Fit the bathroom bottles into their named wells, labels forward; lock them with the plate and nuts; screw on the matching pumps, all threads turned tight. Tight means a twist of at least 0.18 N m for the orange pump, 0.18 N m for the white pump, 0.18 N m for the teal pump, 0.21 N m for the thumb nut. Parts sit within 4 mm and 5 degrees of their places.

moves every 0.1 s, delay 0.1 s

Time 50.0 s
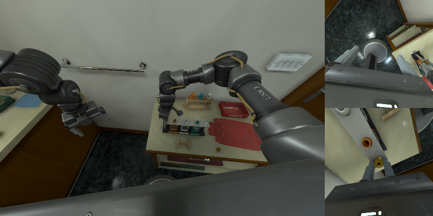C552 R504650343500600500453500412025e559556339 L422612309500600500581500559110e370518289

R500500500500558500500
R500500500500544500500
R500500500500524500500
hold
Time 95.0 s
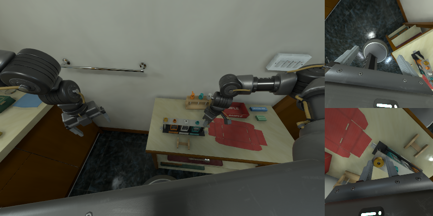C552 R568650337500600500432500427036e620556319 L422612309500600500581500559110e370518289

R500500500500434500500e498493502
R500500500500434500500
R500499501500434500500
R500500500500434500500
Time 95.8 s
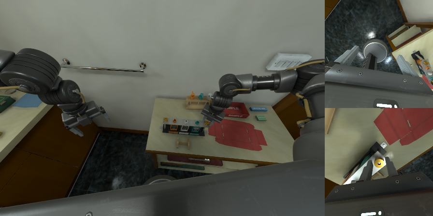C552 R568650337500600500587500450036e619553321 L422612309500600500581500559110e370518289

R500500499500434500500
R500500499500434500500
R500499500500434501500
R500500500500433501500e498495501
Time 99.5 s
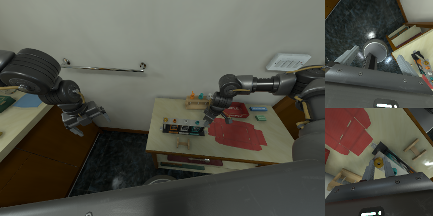C552 R568650337500600500431500428025e620557320 L422612309500600500581500559110e370518289

R500500500500500500500
hold
hold
hold
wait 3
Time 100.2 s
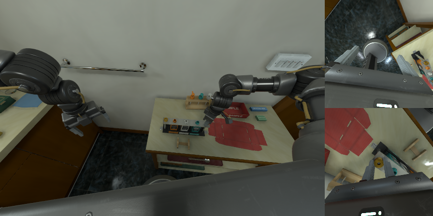C552 R568650337500600500431500428025e620557319 L422612309500600500581500559110e370518289

hold
R500500500500500500511
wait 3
R500498500
R498491504500502501500
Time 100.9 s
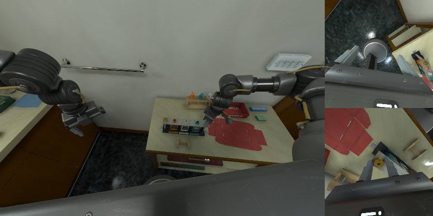C552 R568650337500600500431500428036e620557319 L422612309500600500581500559110e370518289

R496483512501504501516e497486503
R493477531501508501500e490482508
R489476549502512502500e483483513
R486482564503516502500e476489518
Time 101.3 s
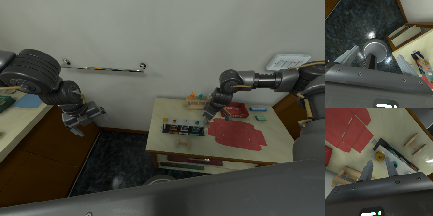C552 R567645342499600501427500432038e619553321 L422612309500600500581500559110e370518289

R485488571504518502500e468493521
R485496573504518502500
R485497574504518502500
R485501571504517502500
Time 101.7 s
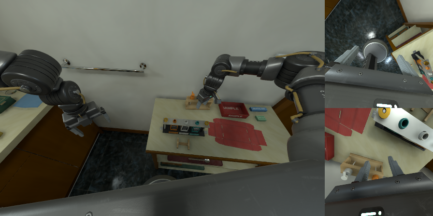C552 R561640368497600505413500450052e607551328 L422613309500600500581500559110e370519289

R487500564504516501500
R490500549504512501500
R494500531503508500500
R497501515
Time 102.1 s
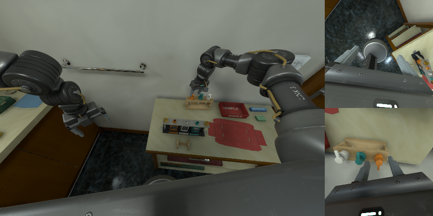C552 R556640393496599510405499469052e588553336 L422613309500600500581500559110e370519289

hold
hold
hold
R500501500
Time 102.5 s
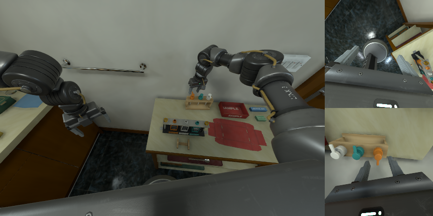C552 R555640397496599511404500472052e584554337 L422613309500600500581500559110e370519290

R501507500500501500500
R501515500500501500496
R502526499500501500500
R501531499
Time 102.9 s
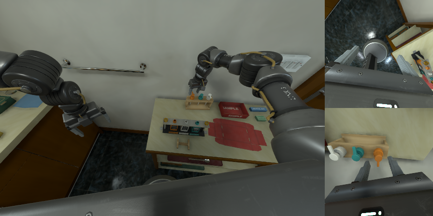C552 R556643397497599511404500473052e583556337 L422613309500600500581500559110e370519290

R501528500501501500500
R500519500
R500510500
R500504500500500500500
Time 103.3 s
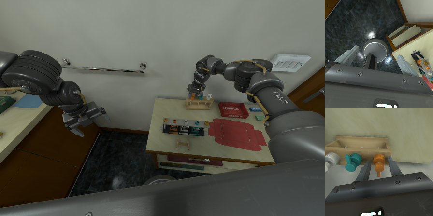C552 R556653397497599512403500474048e582562337 L422613309500600500581500559110e370519289

R500501500
hold
hold
R500500500500500500470
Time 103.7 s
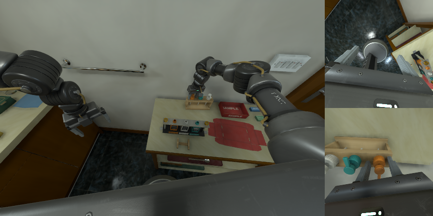C552 R556655397497599512403500474048e581563337 L422613309500600500581500559110e370519289

hold
hold
hold
hold
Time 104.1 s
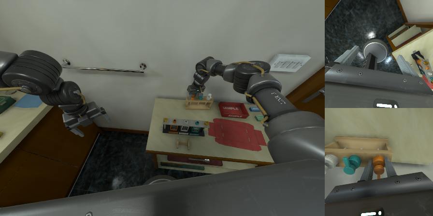C552 R556655397497599512403500474031e581563337 L422613309500600500581500559110e370519289

hold
R500491500
R500479500
R500460500
R500445499500499500500
R497433496500493500500e511450498
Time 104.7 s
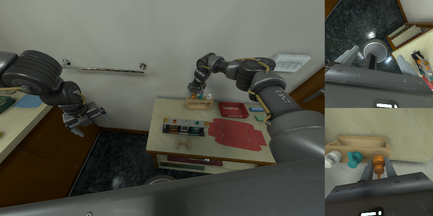C552 R556647397497599512403500474031e583559337 L422613309500600500581500559110e370519289

R493434490499485500500e508443496
R487446481499472500500e508448494
R481463474499460500500e511464492
R479481470499453500500e510477493
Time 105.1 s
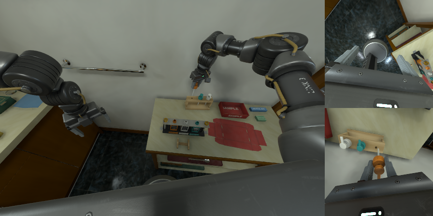C552 R553623394494599511410500456031e588539335 L422613309500600500581500559110e370519290

R479492470499451500500
R478498469499450500500
R478499469500451500500
R478500469500451500500
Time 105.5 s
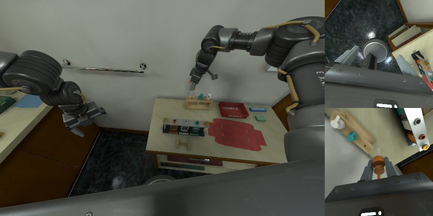C552 R545618382489599505456500410031e591532333 L422613309500600500581500559110e370519289

R479500469500452500500
R479500469499451500500
R479500470499451500500
R480499470499451500500
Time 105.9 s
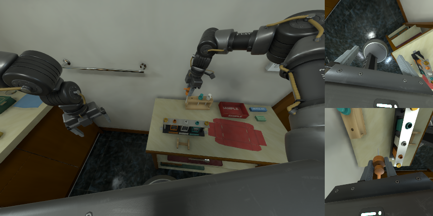C552 R537618369489599498521500402031e589529333 L422613309500600500581500559110e370519290

R480500469499451500500
R480500469500452500500e480487501
R480500469500451500500e477486501
R481499470500451500500e475486500
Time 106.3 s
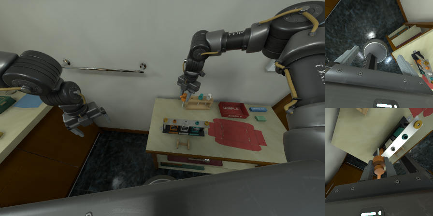C552 R529618357493599490577499437031e582525334 L422613309500600500581500559110e370519289

R481501470499451500500e474490501
R481504472499453500500e472491501
R483508475499457500500e473494501
R489514483500471500500
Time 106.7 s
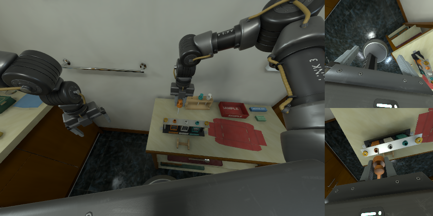C552 R521618346501599488600499497031e572520334 L422613309500600500581500559110e370519290

R494517492500487500500
R499512498500497500500
R501506500
R501500500500500501500
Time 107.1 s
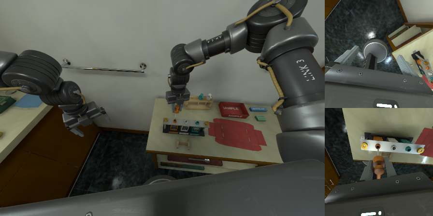C552 R518623341504599488597499524031e566522335 L422613309500600500581500559110e370519290

hold
hold
R499506500
R499514500499500501500
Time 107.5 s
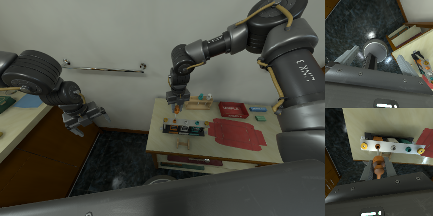C552 R518624341503599488597499524031e567522335 L422613309500600500581500559110e370519290

R500527500
R500537500
R500543500
R500540500
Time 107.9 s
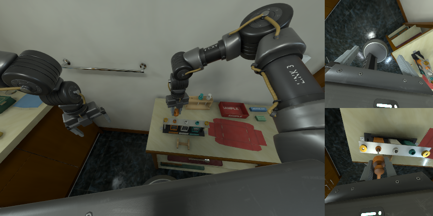C552 R518633341503599487597501524031e566529337 L422613309500600500581500559110e370519289

R500530500
R500521499
R500514500e496508501
R500511500
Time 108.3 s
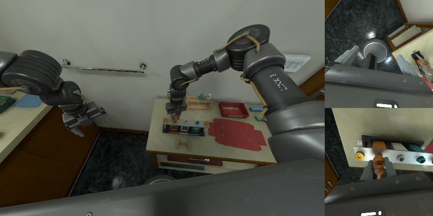C552 R518646341503599487597500524031e564539339 L422613309500600500581500559110e370519289

R500509500
R500507500
R501505500
hold
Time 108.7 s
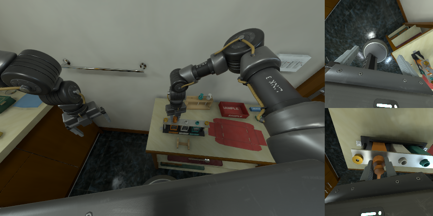C552 R518649341503599487597500524031e563541339 L422613309500600500581500559110e370519289

hold
R500501500500510500500
R500501500500521500500
R500501500500536501500
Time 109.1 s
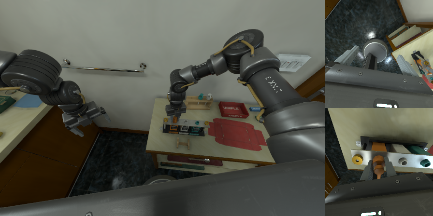C552 R518650341502599487598500520031e563542339 L422613309500600500581500559110e370519289

R500501500500548501500
R500501500500556500500e525514499
R500501500500559500500
R499501500500560500500e521511498
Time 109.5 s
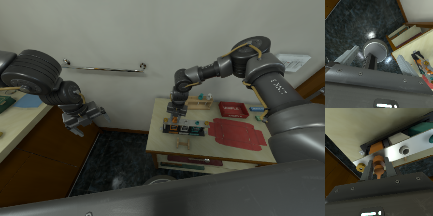C552 R518650341495599488593500464031e571546339 L422613309500600500581500559110e370519289

R499501500501559500500
R500501500501558500500
R500501500500559500500
R500500500500558500500e506509499
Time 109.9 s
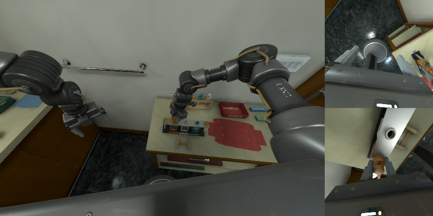C552 R518650341488599496539501408031e579551338 L422613309500600500581500559110e370519290

R500500500500558500500
R500500500500558500500
R500500500500559500500
R500500500500558500500e490504502
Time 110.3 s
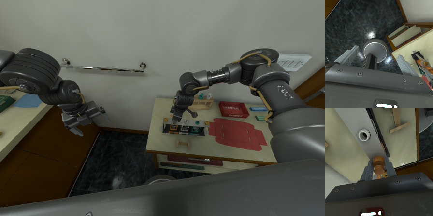C552 R518649342489599505461501408031e581554338 L422612309500600500581500559110e370518289

R500500500500556500500
R500500500500544500500
R500500500500531500500
R500500500500517500500
